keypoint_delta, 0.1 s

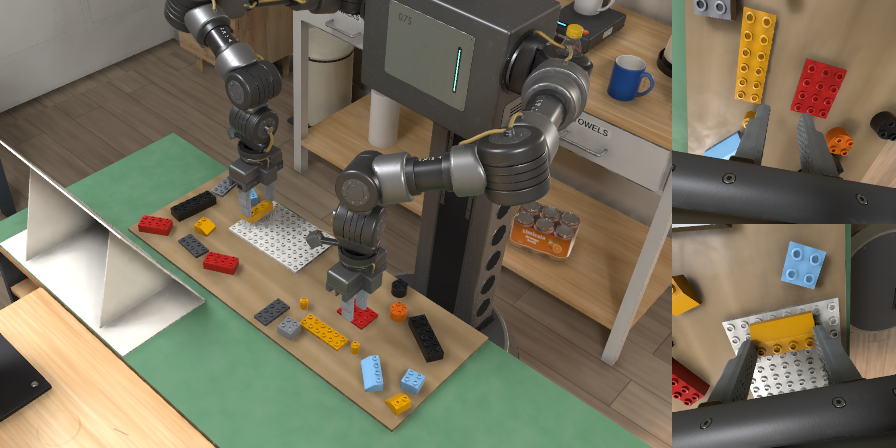R -132 1116 1322, 0 100 0, 65 0 76, 56. L 64 1102 1017, 0 100 0, 66 0 75, 29. Base. Camera 1172, 2 66 75, 100 -3 0

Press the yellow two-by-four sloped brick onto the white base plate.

R500500500507500507493500492 L500500500 B500500500
